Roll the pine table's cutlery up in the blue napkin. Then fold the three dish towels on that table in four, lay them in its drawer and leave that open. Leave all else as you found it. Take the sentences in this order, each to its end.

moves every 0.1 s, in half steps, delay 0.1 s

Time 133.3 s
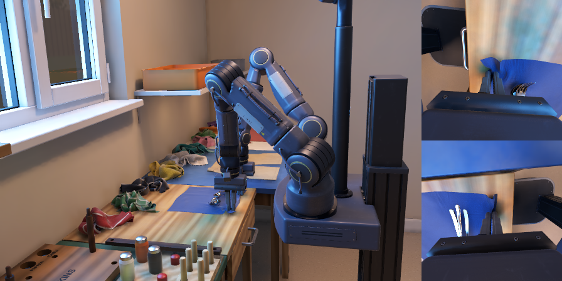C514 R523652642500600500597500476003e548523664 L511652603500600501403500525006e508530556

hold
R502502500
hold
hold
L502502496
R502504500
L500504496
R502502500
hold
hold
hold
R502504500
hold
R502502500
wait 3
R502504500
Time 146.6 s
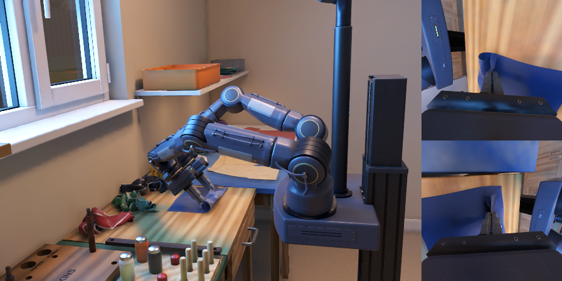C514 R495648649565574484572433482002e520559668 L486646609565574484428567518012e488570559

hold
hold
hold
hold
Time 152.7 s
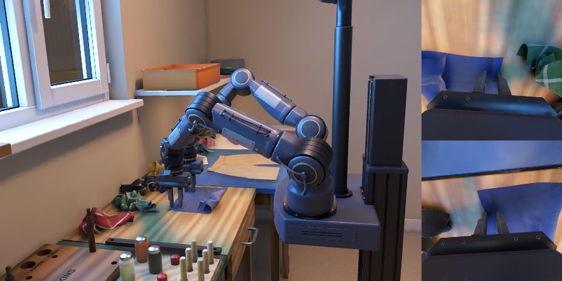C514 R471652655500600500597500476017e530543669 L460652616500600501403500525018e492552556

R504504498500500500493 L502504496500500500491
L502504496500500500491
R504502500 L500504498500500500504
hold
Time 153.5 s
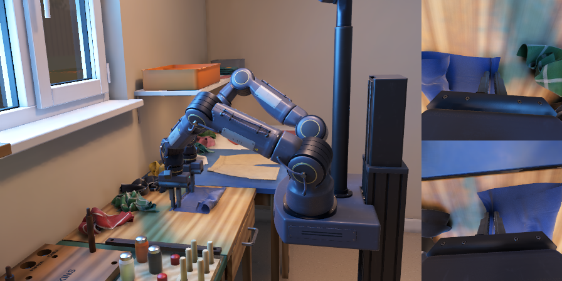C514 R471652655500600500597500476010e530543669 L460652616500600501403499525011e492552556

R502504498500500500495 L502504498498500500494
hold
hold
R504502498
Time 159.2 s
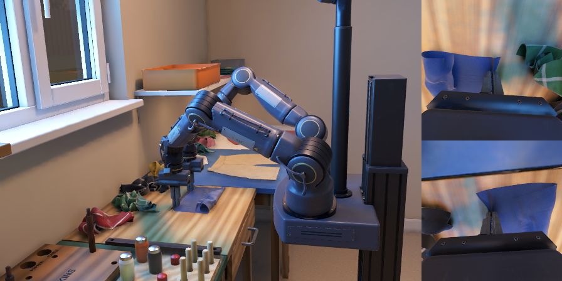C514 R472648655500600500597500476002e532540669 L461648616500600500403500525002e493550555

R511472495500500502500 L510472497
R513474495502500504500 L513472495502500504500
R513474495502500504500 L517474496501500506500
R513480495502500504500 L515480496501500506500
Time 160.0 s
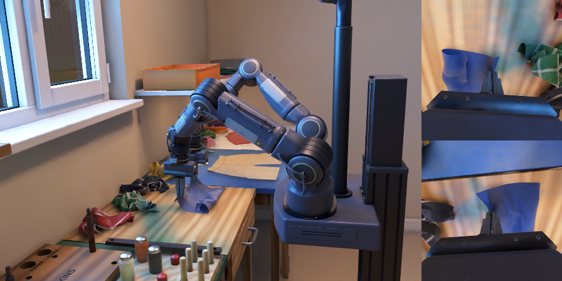C514 R476641654496600501597504476002e538533668 L465641615495600502403495525002e497542553

hold
R506492497500500502500 L506494499500500502500
R513486495502500504500 L512486497502500504500
R521478494501500506500 L521478494501500506500
R527476493501500508500 L525474493501500506500
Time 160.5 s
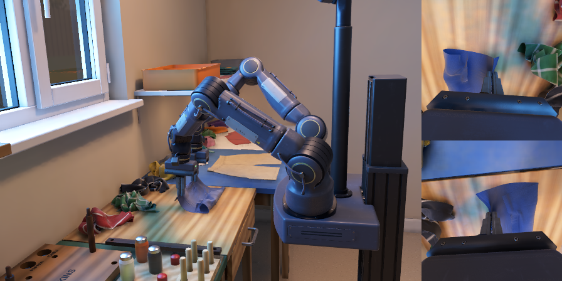C514 R477639653494600502597507476002e541530668 L467639614493600502403493524002e499539552

R531478491503502510500 L531476493501500508500
R533482492503502510500 L533480492503500510500
R535488490503500510500 L535486490503500510500
R537496490503500510500 L537492490503500510500
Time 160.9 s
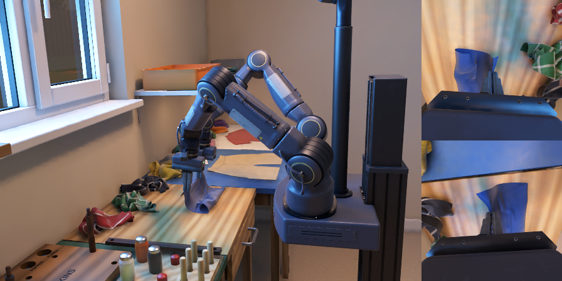C514 R484634651486599503596514475002e549523666 L473634613487599504404486524002e505531550

R535500490503500510500 L537496490503500510500
R537498490503500510500 L537496490503500510500
R538498488503500510500 L537496490503500510500
R537500490503500510500 L539498490503500510500
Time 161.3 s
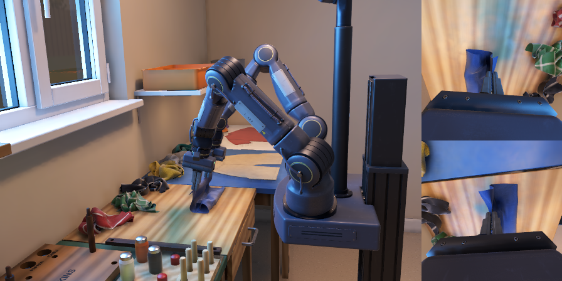C514 R492634649478597506594522476002e555518663 L481633611479598506405478524002e511525550

R535504492503500510500 L537502490501500510500
R535508492503500508500 L535506490501500510500
R535512492503500508500 L533512490503500508500
R531518491503500508500 L529516491503500508500
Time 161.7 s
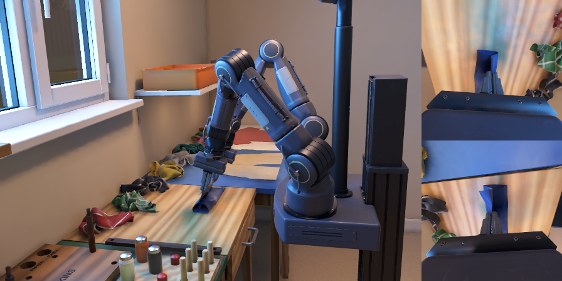C514 R500636647470595508592531476002e557515658 L490635609471595508408470523002e518521553

R529520491501500508500e488496466 L527520493501500508500
R529524491501500508500e484500476 L527522493501500508500
R529524493503500506500e484510502 L527522493501500508500
R527524493503500506500 L525524493501500506500e519502532
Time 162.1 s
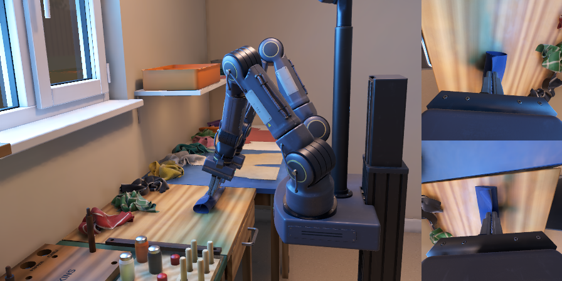C514 R506641646466594509591535477002e555515654 L494639607466594509409465523002e523520560

R523528494501500508500 L523528494503500506500e518506538
R519528494501500510500 L519530494503500508500e521508545
R515524494501500508500 L517526494501500508500
R511516495501500506500 L513520495
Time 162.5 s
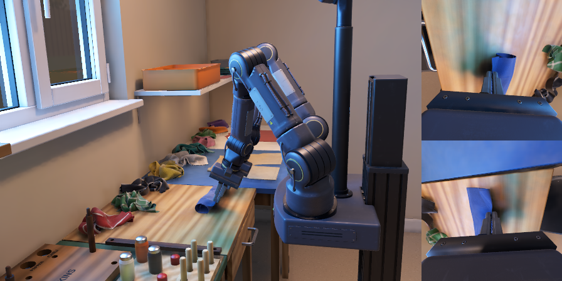C514 R510647645460591510588541477002e549521663 L499645606460591510412459523002e528521568

R506508497 L506510497
hold
hold
hold
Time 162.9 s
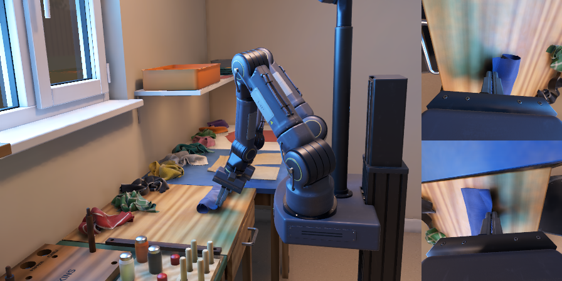C514 R511649644459591510588542478002e548523665 L500647606460591510412458523002e528522570

hold
hold
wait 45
R504500496 L502502498502500502500
R506500497
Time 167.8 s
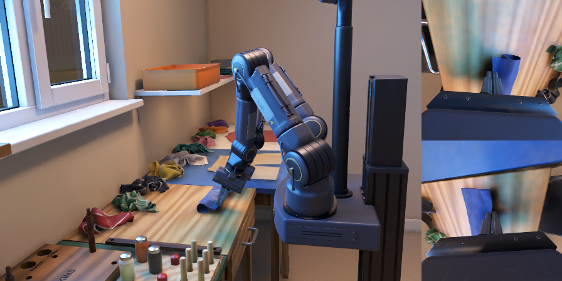C514 R511649644459591510588542478002e548523665 L500647606459591510412458522002e528522570

R510502497500500498500 L506504497
R510502497 L506506497
R511502495500500498500 L506504497
R508500497 L504502498
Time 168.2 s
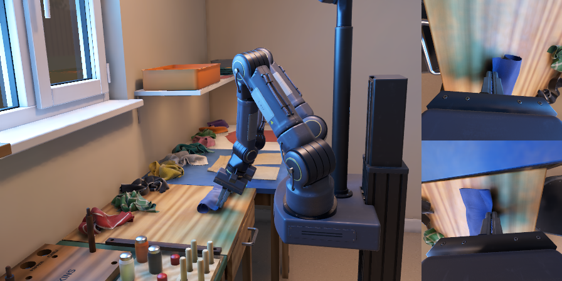C514 R513649644460591510588542478002e548524665 L501649606459591511412457522002e529523572

hold
R502500498 L502500498
hold
hold
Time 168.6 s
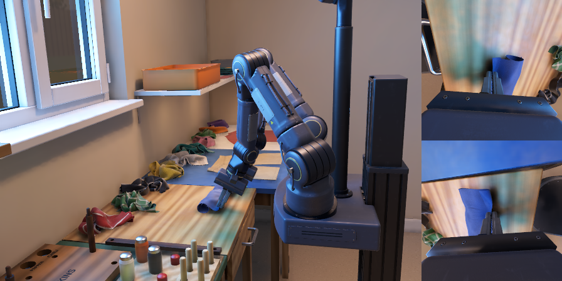C514 R514650644460591510588541478002e547524665 L501649606459591511412457522002e529523572

R500498498500500500513 L500498498500500500513
hold
hold
hold
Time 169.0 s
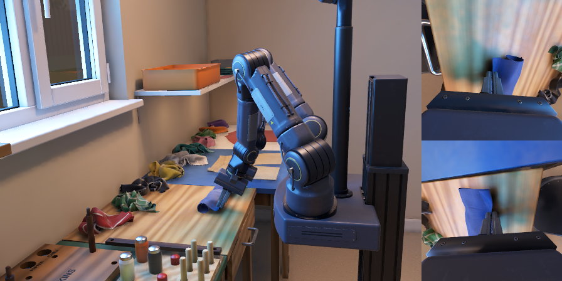C514 R514650644460591510588541478005e548524665 L501649606459591510412458522005e529523572

hold
hold
hold
hold
R512496497499500494500 L512496497500500496500
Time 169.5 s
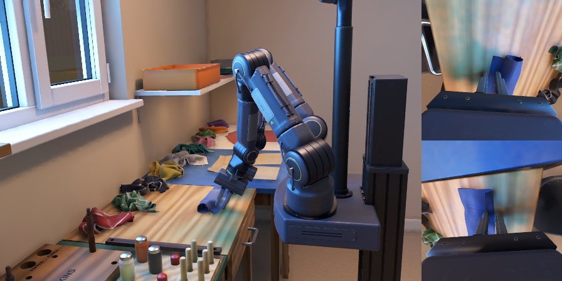C514 R514650644460591510588541478015e548524665 L501649606459591510412458522015e529523572

R523490494497500488507 L523492494499500492506
R525484493496500483500 L527484489497498488500
R523480494496500479516 L526478487496498483510
R513478495496500481500 L518478486498498484500
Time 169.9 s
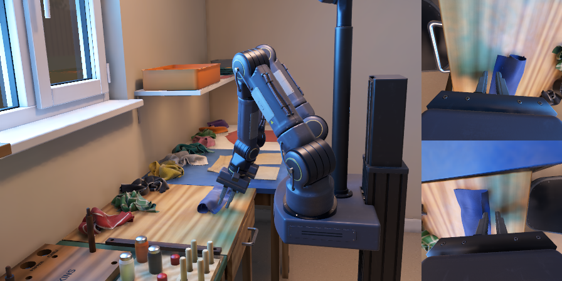C514 R518648643470595508592531477015e552517657 L505647604465593509409464522025e527520566

R501480492495500487500 L508480485499496488500
R492482495497502492500 L504482486499494490500
R496484496497500490509e517498514 L503482488499494490503
R499480494498500486500 L502476484499492488500
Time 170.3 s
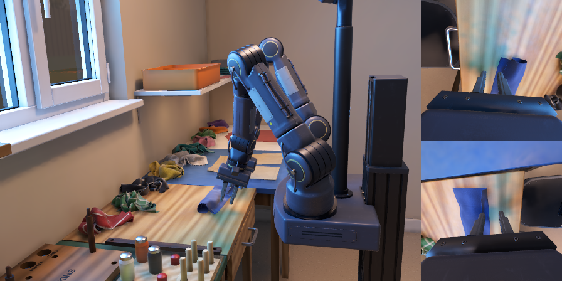C514 R517643642480598505595521476040e557513652 L507642601475597507405474519028e523518557

R497472490496500483507 L501468474500486486503
R495470487494500481500 L500464466500482484500
R493474487494500479505 L496466463500480484500
R491478489496500481500 L492468461500480486500
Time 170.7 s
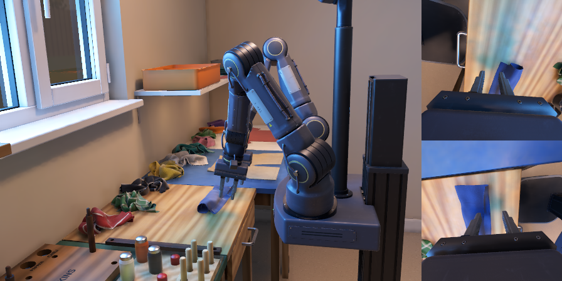C514 R516638641491600502596509475052e560514659 L507636596484599504402484509031e521516543

R489482489496500483505 L488470460499480488504
R487484489496500483500 L484472458499478490500
R487484489496500483503 L482474458499476490500
R485486488496500485500 L479476455499476492500
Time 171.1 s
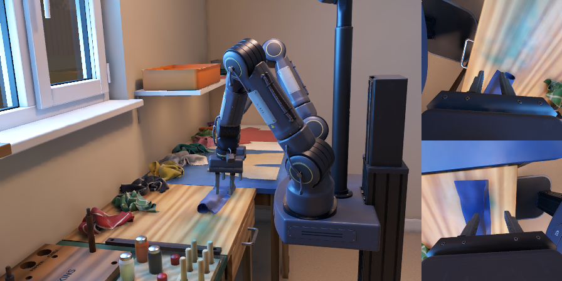C514 R513634638504600499597496475060e557516661 L504629587493600502401493493035e522515532

R485488488497500488500 L477478455499476494504
R485490488497500488500 L473480457499476494500
R483492488497500490504 L473482457499476494500
R483492490497500492500 L471484457500476496500
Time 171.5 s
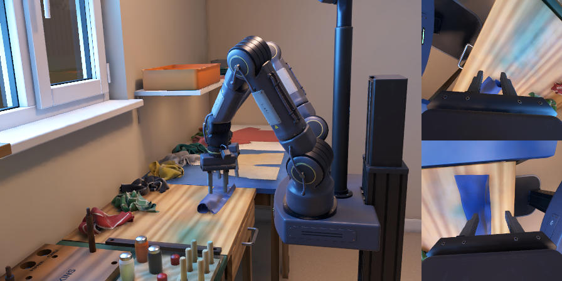C514 R510632636514599497596485475064e552519661 L498625578498600501403498475039e524514524

R483494490497500492500 L469486456500476498500
R485496490499500494500 L472490463498480500500
R489498493 L479494472498484500500
R494498497500500498500 L486496482500490500500
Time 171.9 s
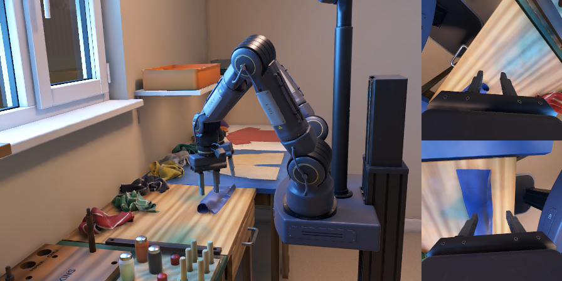C514 R506631634520598495595480476064e548521661 L491622569500600500409500459039e526513520

hold
L500498498
R502500500
hold
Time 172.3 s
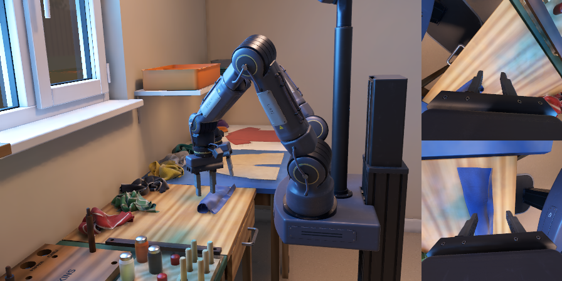C514 R505631634520598495595479476064e547522661 L490622568500600500410500457039e526513519

hold
L504500500
hold
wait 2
R496502500500500504500
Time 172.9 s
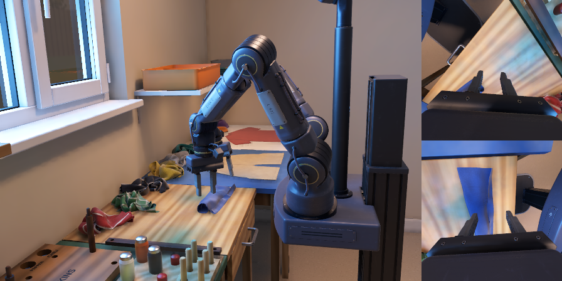C514 R505631634520598495595479476064e547522661 L490622568500600500410500457039e526513519

R488508499501500506500
R482516500503500508500
R478520500503500512497
R478524500502498514500
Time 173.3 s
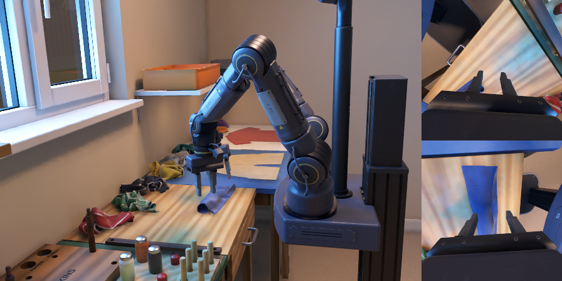C514 R501634634514599496596485475064e545523660 L490622568500600500410500457039e526513519

R482526500503498512500
R484530502503500512500
R486530500503500512500
R490530501503500512500
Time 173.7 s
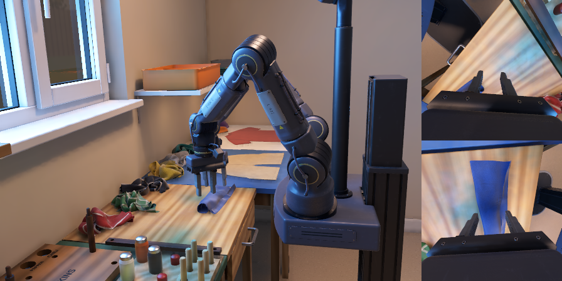C514 R497641634505600498597495476061e542524659 L490622568500600500410500457039e526513519

R494532501503500510500
R498532500503500506500
R500534500
R500526500
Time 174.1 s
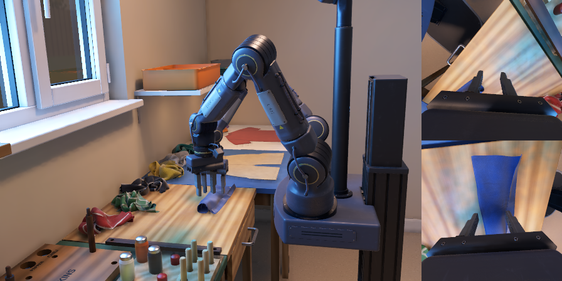C514 R496649634500600500597500476061e538527657 L490622568500600500410500457039e526513519

R502518500
R502508500
hold
hold
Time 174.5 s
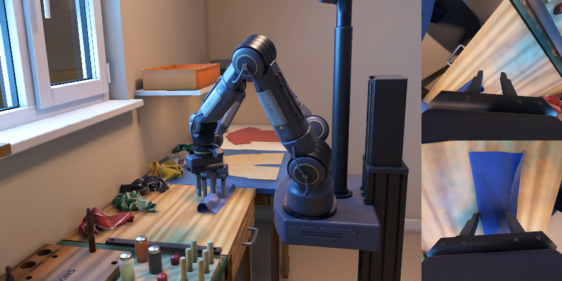C514 R496651634500600500597500476061e536528656 L490622568500600500410500457039e526513519

R502498500500500500492
hold
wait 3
R500500498500500500492
hold
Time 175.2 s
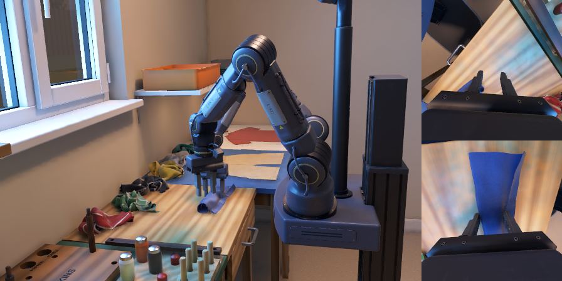C514 R496651634500600500597500476047e536528656 L490622568500600500410500457039e526513519

R502498500500500500492
R502498500
R502498500500500502492
hold
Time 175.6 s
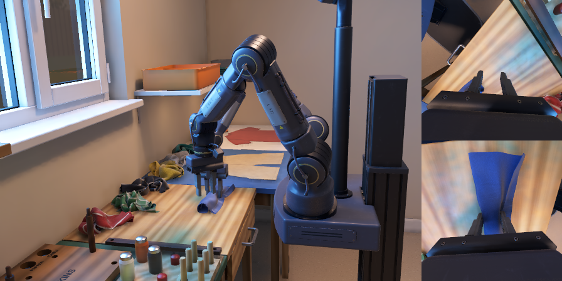C514 R496651634500600500597500476031e536528656 L490622568500600500410500457039e526513519

R502500500500500500492
hold
R502500500500500500492
hold
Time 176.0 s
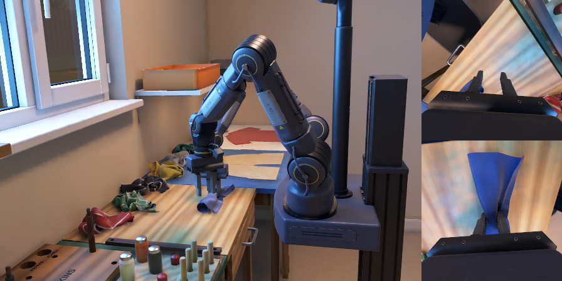C514 R496651634500600500597500476019e536528656 L490622568500600500410500457039e526513519

R502500498500500500492
hold
R500500500500500500495
hold
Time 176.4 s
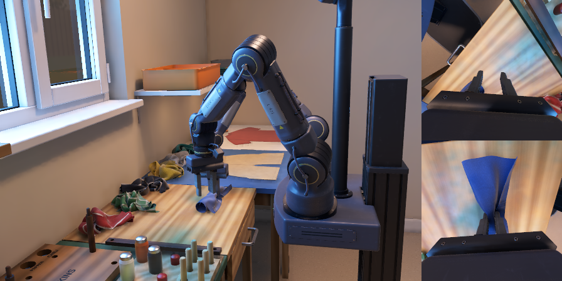C514 R496650634500600500597500476012e536528656 L490622568500600500410500457039e526513519

R500502500500500500495
hold
R502500500
hold
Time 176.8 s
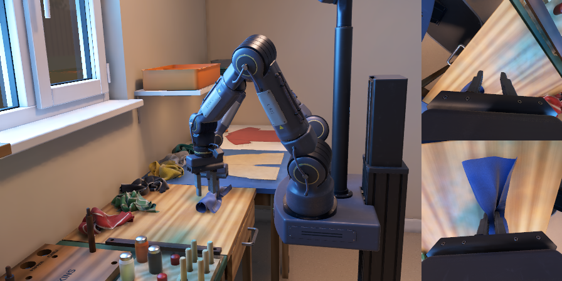C514 R496650634500600500597500476012e536528656 L490622568500600500410500457039e526513519

hold
hold
hold
hold
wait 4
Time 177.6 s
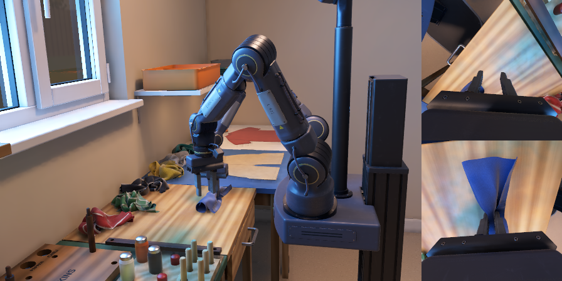C514 R496650634500600500597500476012e536528656 L490622568500600500410500457039e526513519

hold
hold
hold
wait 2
R502494500
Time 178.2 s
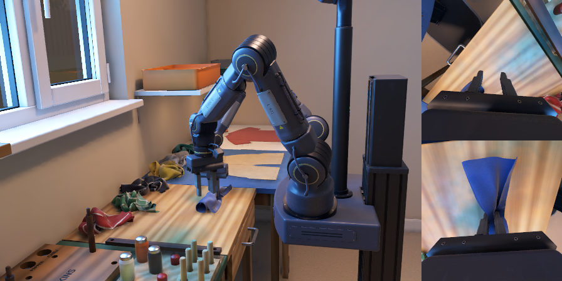C514 R496650634500600500597500476012e536528656 L490622568500600500410500457039e526513519

R502488500
R502480500500502500500
R502476502500504500500
R502472504500504500500
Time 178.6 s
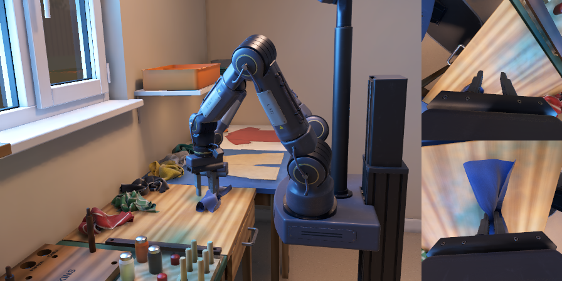C514 R496648634500600500597500475009e539526657 L490622568500600500410500457039e526513519

R503470506500506500497
R503470508500510500497
R503474510500512500497
R503476510500514500497
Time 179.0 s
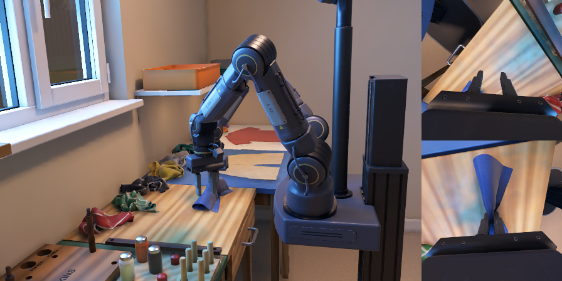C514 R497642636500600500595500469009e543523658 L490622568500600500410500457039e526513519

R503480510500514500497
R503484508500512502497
R503488506500510502497
R502494502500506500497
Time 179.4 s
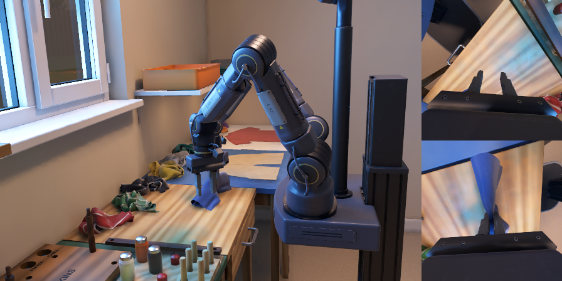C514 R497638638500600500592500460008e546521658 L490622568500600500410500457039e526513519

R502498500500502500497
R502498500500500500497
R502498500500500500497
hold
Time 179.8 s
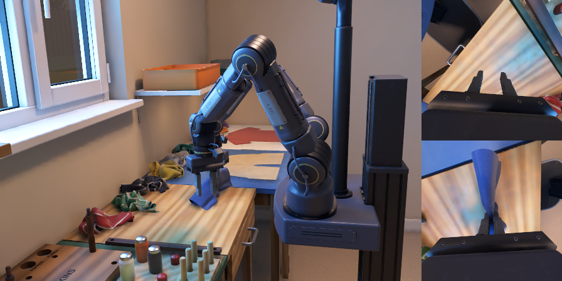C514 R497638638500600500591500458008e546521658 L490622568500600500410500457039e526513519

R502498498500498500497
hold
R502498500500500500500
hold
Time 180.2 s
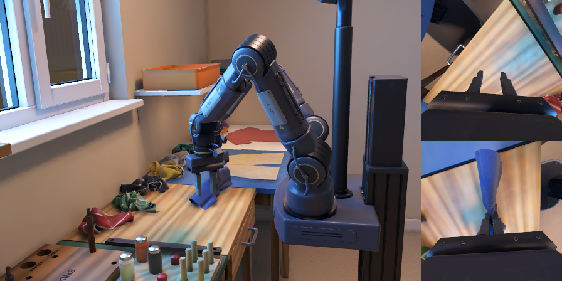C514 R497638638500600500591500459005e546521658 L490622568500600500410500457039e526513519

R500498500500500500497
hold
hold
hold
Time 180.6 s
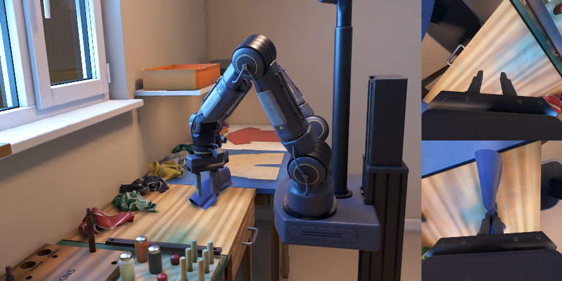C514 R497638638500600500591500459005e546521658 L490622568500600500410500457039e526513519

hold
hold
hold
hold
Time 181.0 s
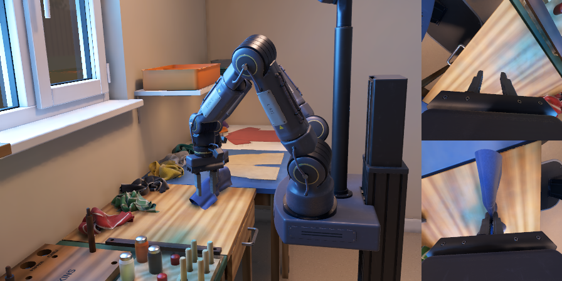C514 R497638638500600500591500459005e546521658 L490622568500600500410500457039e526513519

hold
hold
hold
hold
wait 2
